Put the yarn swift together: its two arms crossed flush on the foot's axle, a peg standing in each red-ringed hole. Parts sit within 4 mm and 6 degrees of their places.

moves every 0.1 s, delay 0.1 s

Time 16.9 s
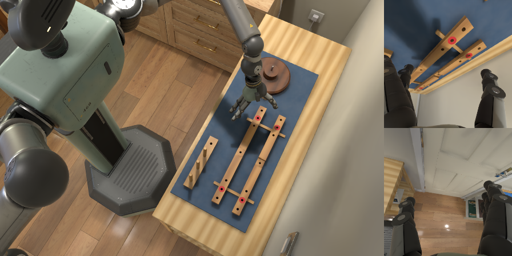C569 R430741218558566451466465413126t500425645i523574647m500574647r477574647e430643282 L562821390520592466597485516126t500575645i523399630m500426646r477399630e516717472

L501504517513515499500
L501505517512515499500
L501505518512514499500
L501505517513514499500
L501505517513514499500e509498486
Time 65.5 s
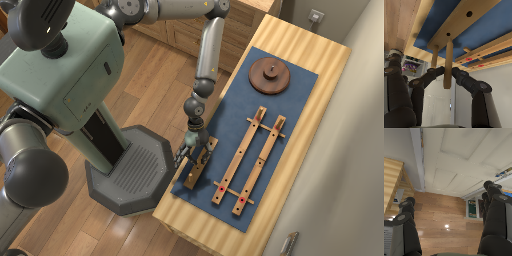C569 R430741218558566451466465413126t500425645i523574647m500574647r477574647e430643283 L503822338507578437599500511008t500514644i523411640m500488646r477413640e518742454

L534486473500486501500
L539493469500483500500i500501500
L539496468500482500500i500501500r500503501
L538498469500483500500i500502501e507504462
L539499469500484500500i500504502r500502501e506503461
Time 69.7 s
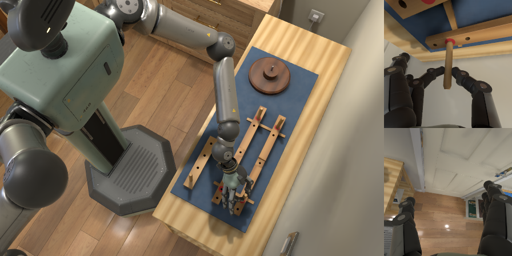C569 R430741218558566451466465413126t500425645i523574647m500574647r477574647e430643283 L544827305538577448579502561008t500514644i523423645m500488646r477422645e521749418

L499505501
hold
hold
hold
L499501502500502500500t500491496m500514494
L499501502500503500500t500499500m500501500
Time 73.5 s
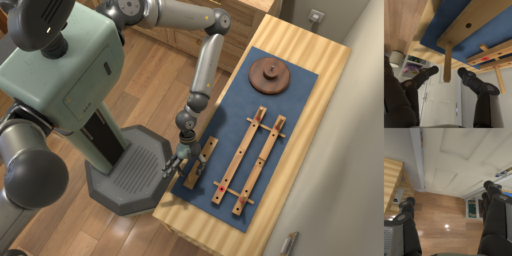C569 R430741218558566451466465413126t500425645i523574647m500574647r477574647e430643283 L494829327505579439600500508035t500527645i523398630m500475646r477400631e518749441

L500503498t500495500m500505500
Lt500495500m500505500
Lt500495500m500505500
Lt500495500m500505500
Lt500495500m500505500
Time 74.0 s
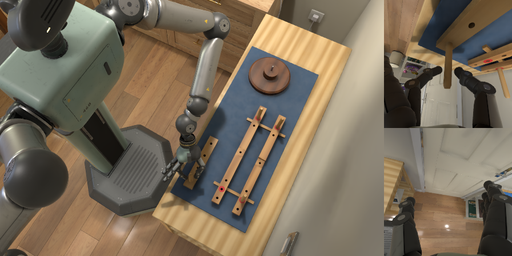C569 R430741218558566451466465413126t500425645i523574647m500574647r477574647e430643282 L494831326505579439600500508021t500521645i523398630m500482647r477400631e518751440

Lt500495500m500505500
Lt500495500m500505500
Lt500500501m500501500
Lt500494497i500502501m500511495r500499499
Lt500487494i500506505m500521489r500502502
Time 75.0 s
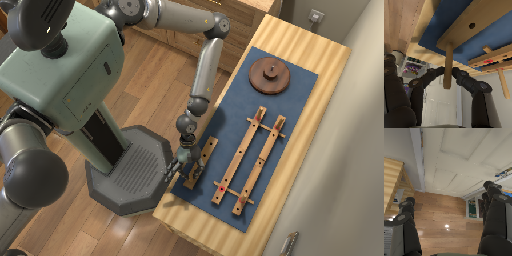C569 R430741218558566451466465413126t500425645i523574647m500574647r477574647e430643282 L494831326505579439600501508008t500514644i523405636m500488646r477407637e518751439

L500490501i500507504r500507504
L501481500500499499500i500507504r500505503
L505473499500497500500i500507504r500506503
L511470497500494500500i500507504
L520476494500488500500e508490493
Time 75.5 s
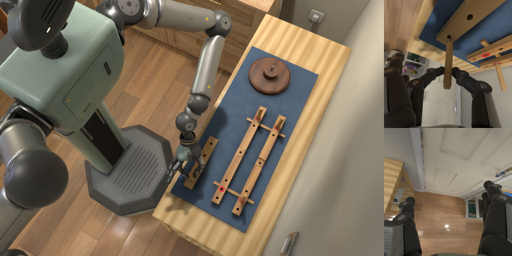C569 R430741218558566451466465413126t500425645i523574647m500574647r477574647e430643282 L495824325506579439599500510008t500514644i523416642m500488646r477416642e519748440

L525486493500483501500i500503501r500504502e505495489
L528493491500481501500e503500487
L530497491500481500500
L531499491500481500500i500501500
L531501491500482500500
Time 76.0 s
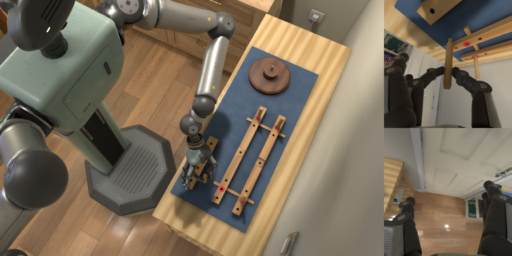C569 R430741218558566451466465413126t500425645i523574647m500574647r477574647e430643282 L509817321523579443592502539008t500514644i523421645m500488646r477422645e522746434

L528502492499486500500
L524502494499489500500
L517501496500492500500
L509501498500495500500
hold
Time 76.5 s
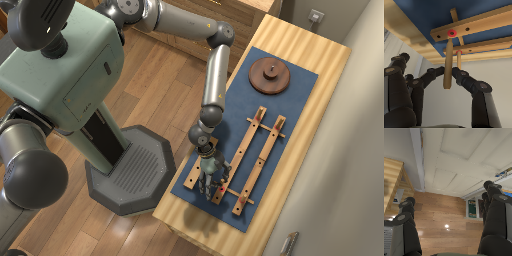C569 R430741218558566451466465413126t500425645i523574647m500574647r477574647e430643282 L524818316536579450580502560008t500514644i523422645m500488646r477422645e521749428

L500499501
hold
L500499501
hold
L499502500
L499504500
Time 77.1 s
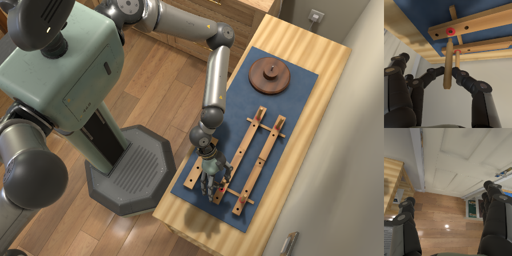C569 R430741218558566451466465413126t500425645i523574647m500574647r477574647e430643282 L525818316537579450579503562008t500514644i523422645m500488646r477422645e521749427

L499505501
L500504501500500499500
L500504501
L499505501
L499505501
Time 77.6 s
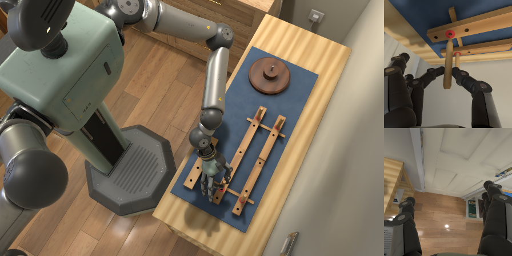C569 R430741218558566451466465413126t500425645i523574647m500574647r477574647e430643282 L525821316537578450579502562008t500514644i523422645m500488646r477422645e520750427

L499505500
L499503500
L499502501
L499502501
L499502501
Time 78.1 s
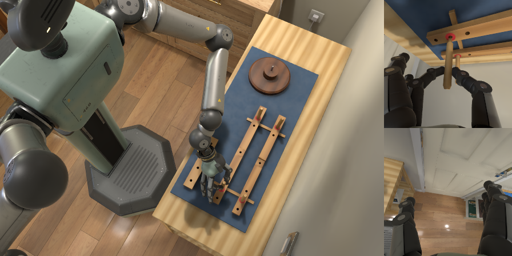C569 R430741218558566451466465413126t500425645i523574647m500574647r477574647e430643282 L525823316537578450579502562008t500514644i523422645m500488646r477422645e520750427

L499501501
L499501501
L499502501
L499503501
L499504501e501499497
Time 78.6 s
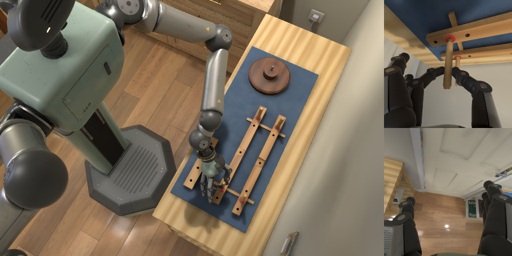C569 R430741218558566451466465413126t500425645i523574647m500574647r477574647e430643282 L525825316537578450579502562008t500514644i523422645m500488646r477422645e520751427

L499505501
L500505501
L500505501
L499505501
L499504501
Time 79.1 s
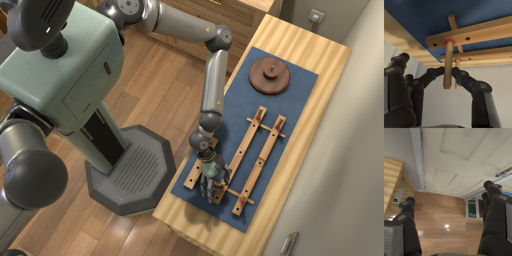C569 R430741218558566451466465413126t500425645i523574647m500574647r477574647e430643282 L525827316537578450579502562008t500514644i523422645m500488646r477422645e520751426

L500503501
L500503501
hold
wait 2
L499501501t500487495m500516493r500501500
Lt500502503i500501501m500503501
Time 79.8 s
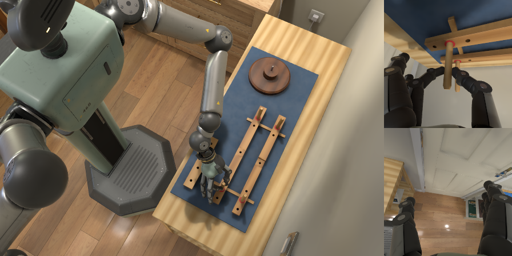C569 R430741218558566451466465413126t500425645i523574647m500574647r477574647e430643282 L525829316537578450579502562008t500514644i523422645m500488646r477422645e519751426

Lt500531508i500502501m500480506r500502501
Lt500551504i500503502m500455505r500503501
Lt500554498i500503501m500450501
Lt500538494m500465498
Lt500522494m500478495
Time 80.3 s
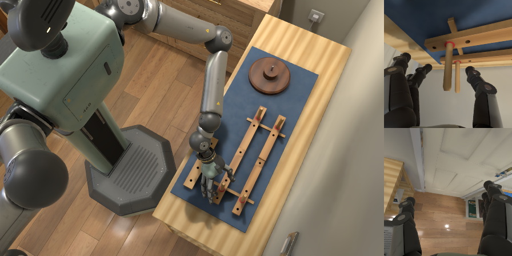C569 R430741218558566451466465413126t500425645i523574647m500574647r477574647e430643282 L525829316537578450579502562084t500554651i523425646m500452653r477425646e519751426

Lt500508497m500485496
Lt500505498
L499497502501501500500t500500499i500504500m500499498r500504500
L497493505501504500500t500496499i500507500m500506499r500507500
L495488508502508500500t500492499i500510500m500510499r500510500
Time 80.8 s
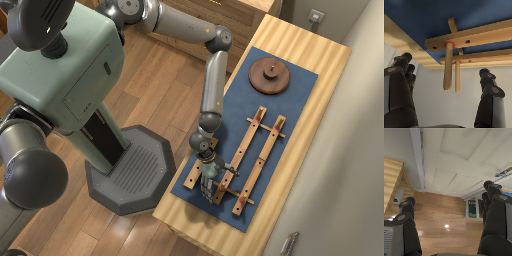C569 R430741218558566451466465413126t500425645i523574647m500574647r477574647e430643282 L524829316537579450579501561126t500573646i523427647m500428647r477427647e519751426

L494483511504511500500t500490499i500510500m500510499r500510500
L497480513505514500500t500491500i500511500m500510500r500510500
L503481514506517500500t500492500i500511500m500511500r500510500
L513483513506518501500t500494500i500511500m500511500r500511500
L522485512506518501500t500494500i500511500m500512500r500511500
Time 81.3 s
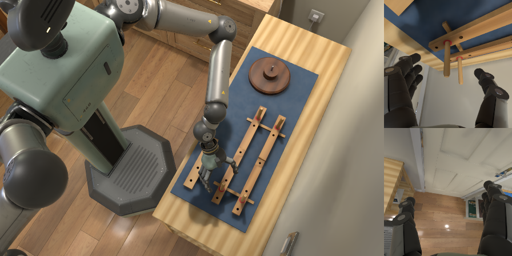C569 R430741218558566451466465413126t500425645i523574647m500574647r477574647e430643282 L523821321526582449591497542099t500561645i523443647m500444647r477443647e523744432

L525489511506517501500t500493499i500511500m500511500r500511500
L523492509507517500500t500492499i500505500m500505500r500505500
L521495508506518500500t500491499i500505500m500504500r500505500
L521498507506518501500t500491500
L523501508506517501500t500499500m500503500
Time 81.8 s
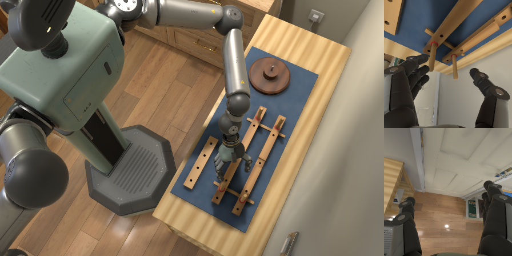C569 R430741218558566451466465413126t500425645i523574647m500574647r477574647e430643282 L535815326509588453599495509077t500551645i523456647m500456647r477455647e527734433

L524504509506517500500t500489500i500508499m500508499r500508499
L526508510506518500500t500499500i500501500m500501500r500501500e506488478
L527510509506518500500t500497500i500499500m500498500
L528512510506517500500
L527514510506516500500m500498500
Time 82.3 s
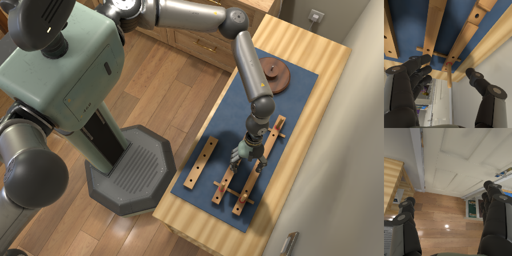C569 R430741218558566451466465413126t500425645i523574647m500574647r477574647e430643283 L549819331494593463597497476067t500544645i523460646m500460646r477459647e530728424

L524514509505513500500
L519512507504510500500
L513508505503508499500
L507504504502505499500
L502501503
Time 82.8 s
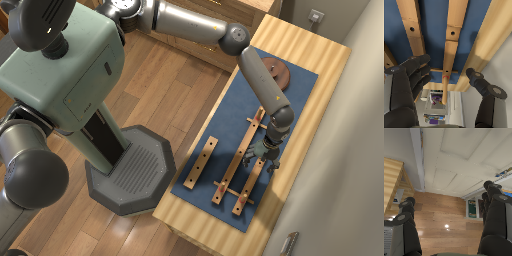C569 R430741218558566451466465413126t500425645i523574647m500574647r477574647e430643283 L561826334486595473589500454068t500544645i523458646m500458646r477458647e529726408

L500500502500501500500
hold
hold
hold
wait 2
L498499501
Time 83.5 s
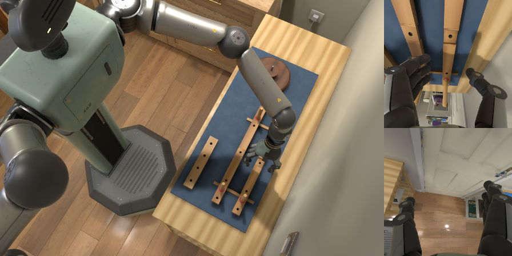C569 R430741218558566451466465413126t500425645i523574647m500574647r477574647e430643282 L562827335486596474588500452068t500544645i523458646m500458646r477458647e529726406

hold
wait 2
L497507497t500497500i500504500m500504500r500503500
L494515492t500495500i500505500m500505500r500505500
L493523490i500505500m500505500
L494527490500500499500t500495500i500505500m500505500r500505500
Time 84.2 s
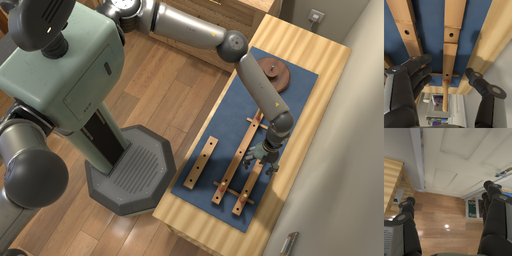C569 R430741218558566451466465413126t500425645i523574647m500574647r477574647e430643283 L560831333485596474587500452062t500542645i523462646m500462646r477461647e527728404

L495529493t500495500i500505500m500505500r500505500
L497526496t500495500i500505500m500505500r500505500
L498519500t500495500i500505500m500505500r500505500
L499512501t500495500i500505500m500505500r500505500
Lt500495500i500505500m500505500r500505500
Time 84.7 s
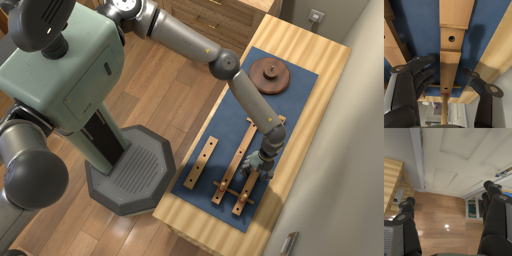C569 R430741218558566451466465413126t500425645i523574647m500574647r477574647e430643283 L559845329486596475587500451050t500536645i523468647m500468646r477468647e521737393

Lt500495500i500505500m500505500r500505500
L499499501t500495500i500505500m500505500r500506500
Lt500495500i500505500m500505500r500506500
Lt500495500i500505500m500505500r500506500
Lt500494500i500505500m500505500r500506500
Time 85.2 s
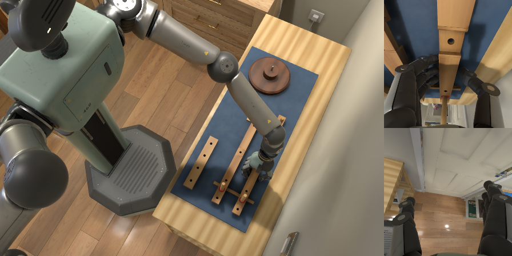C569 R430741218558566451466465413126t500425645i523574647m500574647r477574647e430643282 L559846329486596475587500451036t500529645i523476647m500475646r477476647e520738392

Lt500494500i500505500m500505500r500506500
Lt500494500i500505500m500505500r500506500
Lt500498499i500501500m500501500r500502499
Lt500487495i500505498m500505498r500506497
Lt500476490i500511496m500510496r500512495
Lt500470486i500515494m500515494r500516494
hold
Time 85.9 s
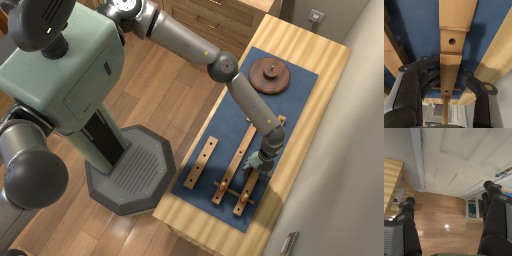C569 R430741218558566451466465413126t500425645i523574647m500574647r477574647e430643282 L559846329486596475587500451027t500524645i523480647m500480646r477480647e520738392

Li500515495r500516494
hold
Lm500515495
L498498502
hold
hold
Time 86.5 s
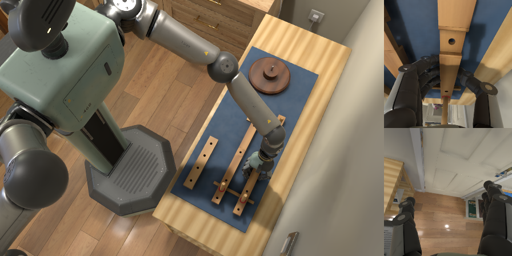C569 R430741218558566451466465413126t500425645i523574647m500574647r477574647e430643282 L559846329486596475587500451026t500524644i523480646m500480646r477480646e520738392

L498498502
hold
hold
L499490501
L500481503
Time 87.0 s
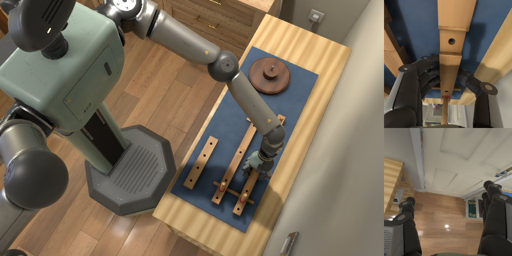C569 R430741218558566451466465413126t500425645i523574647m500574647r477574647e430643282 L559846330486596475587500452026t500524644i523480646m500480646r477480646e521738392

L504472509500498500500
L509467517500496500500
L517469528500493500500
L524476538501491500500
L527480542501490500500
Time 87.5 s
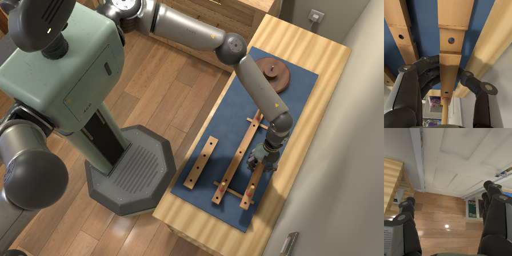C569 R430741218558566451466465413126t500425645i523574647m500574647r477574647e430643282 L564833336488596474590500457026t500523644i523480647m500480646r477480646e527730406

L528481541501490500500
L527481542501489500500
L524482542501488500500t500472488i500516494r500516495
L521485545501487500500
L518487549501487500500
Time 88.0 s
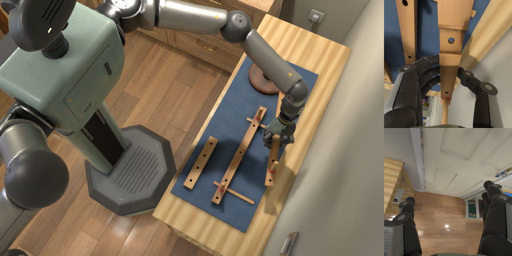C569 R430741218558566451466465413126t500425645i523574647m500574647r477574647e430643282 L580823358493596473597500476026t500523644i523480647m500480646r477480646e531725421

L514490551501487500500
L510492552501488500500
L507495552501489500500
L505496552501490500500
L503498552501490500500
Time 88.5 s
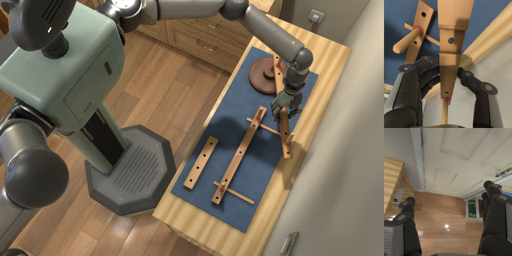C569 R430741218558566451466465413126t500425645i523574647m500574647r477574647e430643282 L588819385499596473600501499026t500523644i523480647m500480646r477480646e529722441

L501499552501490499500
L499501552502490500500
L497501553502491500500
L497501548501492500500
L496502543500493500500
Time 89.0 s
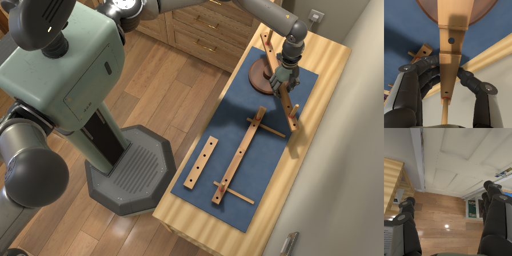C569 R430741218558566451466465413126t500425645i523574647m500574647r477574647e430643282 L590819414504597475598500518026t500523644i523480647m500480646r477480646e523721459

L496502533500495500500
L496501525501496500500
L497500516501497500500
L498499509501498500500
L498499503e501497498
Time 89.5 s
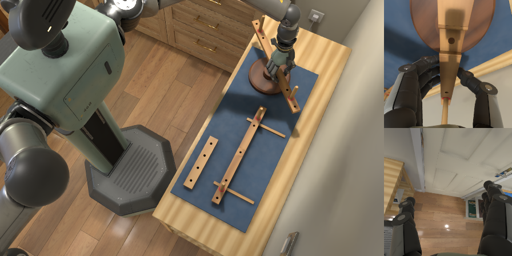C569 R430741218558566451466465413126t500425645i523574647m500574647r477574647e430643282 L590821431507597475596500527026t500523644i523480647m500480646r477480646e519720467

L498498501
hold
hold
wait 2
L498498499
L498498498
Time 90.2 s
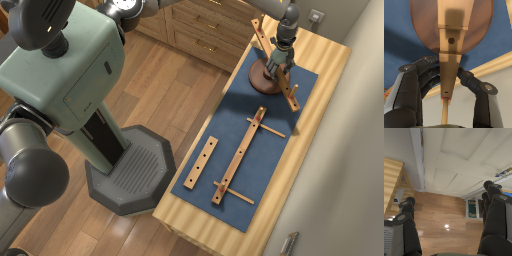C569 R430741218557566451466465413126t500425645i523574647m500574647r477574647e430643282 L589821432507597476596500528026t500523644i523480647m500480646r477480646e519719468

hold
hold
hold
L499499499
L499501499500501502500
L499502499500502503500t500473488i500517493m500516494
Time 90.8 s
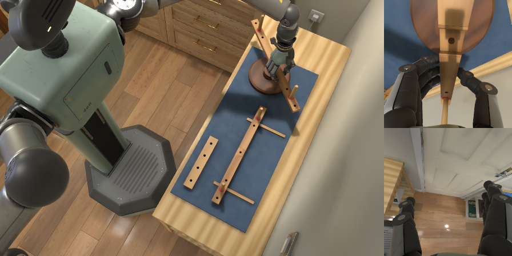C569 R430741218558566451466465413126t500425645i523574647m500574647r477574647e430643282 L589822432506597476596501528026t500523644i523480647m500480646r477480646e519719467

L499503499
L499503500
L498502500
L498500500
L498500500
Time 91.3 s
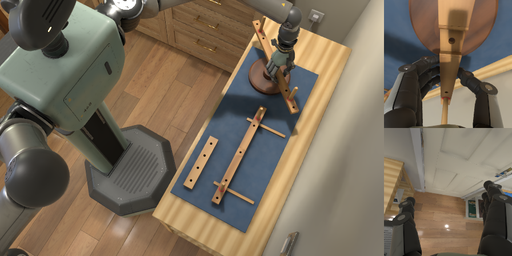C569 R430741218557566451466465413126t500425645i523574647m500574647r477574647e430643282 L590824432504597475596503526026t500524644i523480646m500480646r477480646e520721464

L498501500
L498503500
L499503500500500500500
L499503500
L498503499
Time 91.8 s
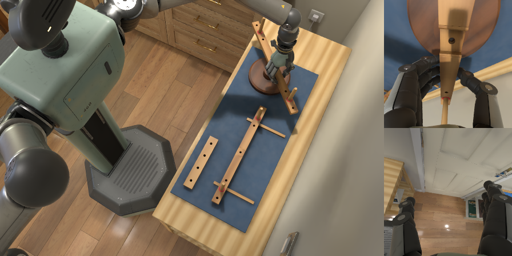C569 R430741218557566451466465413126t500425645i523574647m500574647r477574647e430643282 L590826432504597475596503526026t500524644i523480646m500480646r477480646e521722463

L498504499
L499504500
L499504500
L499503500
L499503500
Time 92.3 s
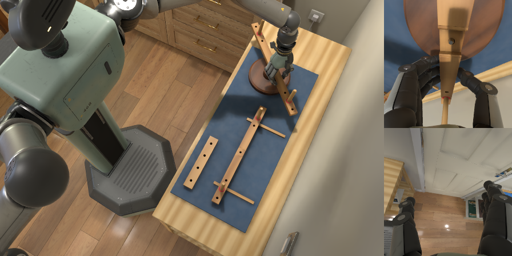C569 R430741218557566451466465413126t500425645i523574647m500574647r477574647e430643282 L590829432504597475596503526026t500524644i523480646m500480646r477480646e521724462

L498503500
L498504500
L499504499
L499503499
L499502499
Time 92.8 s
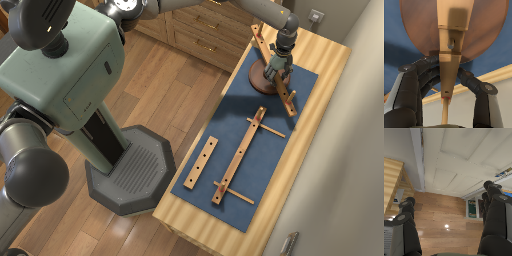C569 R430741218557566451466465413126t500425645i523574647m500574647r477574647e430643282 L590832432504597475596503526026t500523644i523480646m500480646r477480646e521725460

L498502500
L498501500
hold
hold
L499497500t500478492i500514495m500513495r500513496
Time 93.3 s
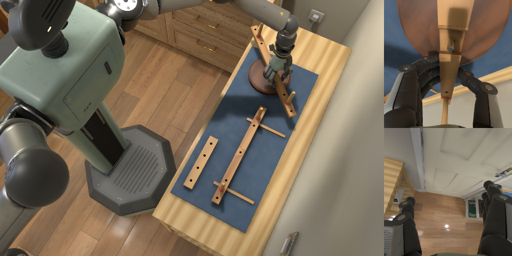C569 R430741218557566451466465413126t500425645i523574647m500574647r477574647e430643282 L590834432504597475596503526026t500524644i523480646m500480646r477480646e521726460

Lt500491498i500505499m500505499r500505499
Lt500501500i500499500m500499500r500499500
hold
Lr500499500
L498497500t500500499i500500499m500499500
L498491502500502500500t500502500i500498500m500498500r500498500
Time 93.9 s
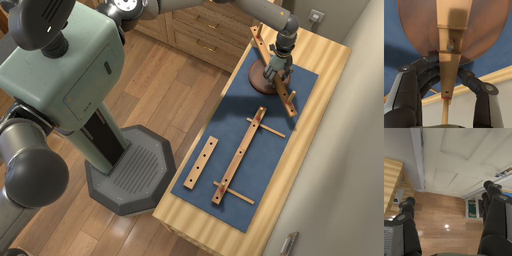C569 R430741218558566451466465413126t500425645i523574647m500574647r477574647e430643282 L590833432504597475596503526030t500526645i523478647m500478647r477478647e522726459

L497483503500504500500t500507500i500492500m500492500r500492500
L493473498499506499500t500511500i500487500m500490500r500489500
L488467490499508499500t500512500i500487500m500488500r500487500
L482470475500510500500t500513501i500488500m500488500r500488500
L478477461500511500500t500510501i500491500m500490500r500490500
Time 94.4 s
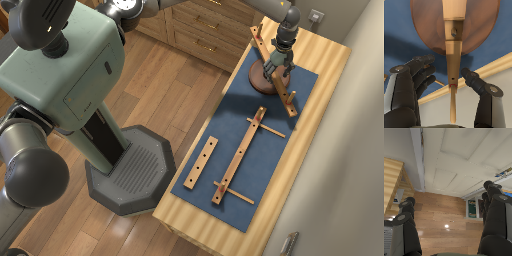C569 R430741218558566451466465413126t500425645i523574647m500574647r477574647e430643282 L587822430502597474599502516051t500536645i523465647m500467647r477467647e520720466

L476481454499511500500t500506500m500493500
L476482453499511500500
L475486453499512500500i500499500
L475489452499513500500e508497487
L475494453499513500500e509499484
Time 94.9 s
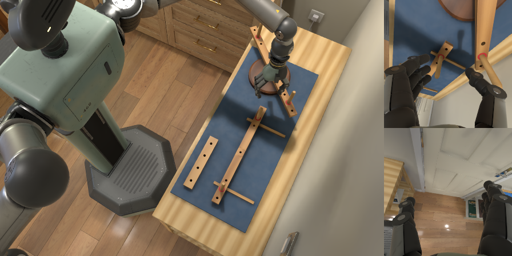C569 R430741218557566451466465413126t500425645i523574647m500574647r477574647e430643282 L574813405497596473600502494067t500543645i523458647m500459647r477459647e520717467

L474499453499512500500e512501480
L474504453499511500500e512505477
L476506453499511500500e511509474
L475509453499511500500e511511471
L475512454499510499500e511512469
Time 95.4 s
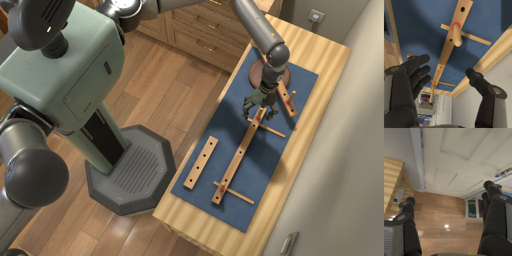C569 R430741218558566451466465413126t500425645i523574647m500574647r477574647e430643282 L560814379491596473596501472068t500544645i523458647m500458647r477459647e525718456

L475513454499509499500e510511467
L476515455499508500500
L477515458500508500500
L480515462500507499500
L484512469499505499500
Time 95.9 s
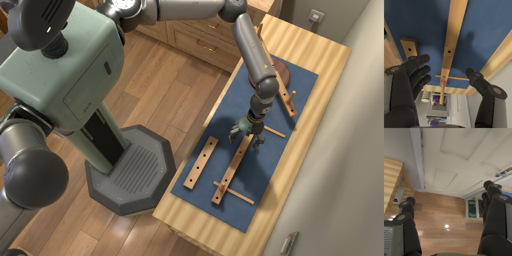C569 R430741218557566451466465413126t500425645i523574647m500574647r477574647e430643282 L547822356487596475590501457068t500544645i523458647m500458647r477459647e529724439

L487509477499504500500
L491506486499503500500
L495503493500502500500
L498501498
hold
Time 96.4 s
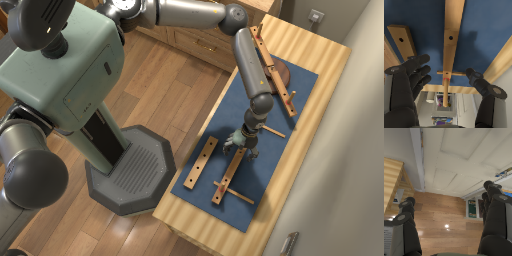C569 R430741218558566451466465413126t500425645i523574647m500574647r477574647e430643282 L542827346486596475587500452068t500544645i523458647m500458647r477459647e529728429

hold
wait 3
L500499502
hold
hold
hold
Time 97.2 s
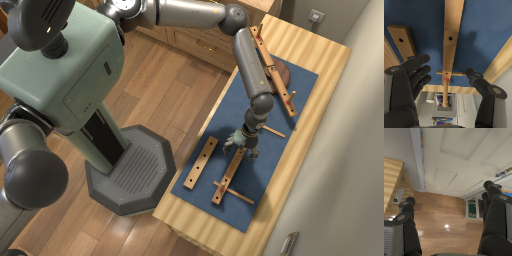C569 R430741218558566451466465413126t500425645i523574647m500574647r477574647e430643282 L542827346486596475588500452068t500544645i523458647m500458647r477459647e529728429

L497507496t500496500i500503500m500503500r500503500
L495515491t500495500i500505500m500505500r500505500
L493523489499500499500t500495500i500505500
L493528489t500495500i500505500m500505500r500505500
L494529493t500495500i500505500m500505500r500505500
L497525496t500495500i500505500m500505500r500505500
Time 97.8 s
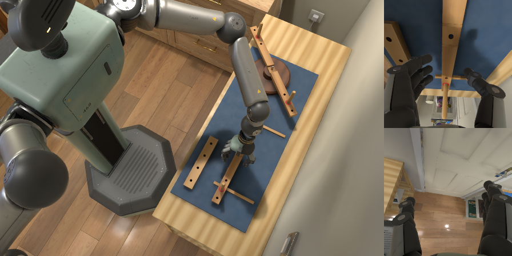C569 R430741218558566451466465413126t500425645i523574647m500574647r477574647e430643282 L540836342486596474588500452058t500539645i523463647m500463647r477463647e528734424

L498519499t500495500i500505500m500505500r500505500
L499513500t500495500i500505500m500505500r500506500
L500506501t500495500i500505500m500505500r500506500
Lt500495500i500505500m500505500r500506500
Lt500495500i500505500m500505500r500506500
